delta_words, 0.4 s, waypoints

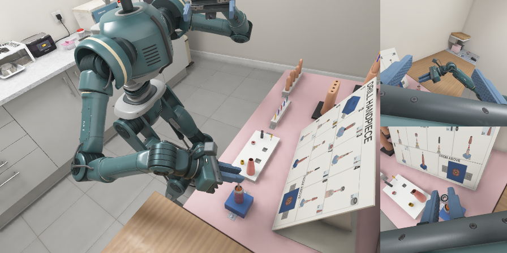R 41 510 354, 80 58 11, 13 0 -99, 16. L 17 198 652, -13 7 -99, -99 -6 13, 110. Base. Camera 1471, -11 67 74, 99 16 0

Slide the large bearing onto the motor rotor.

R down 6 tipaway 0 close 16 L right 0 B500500500
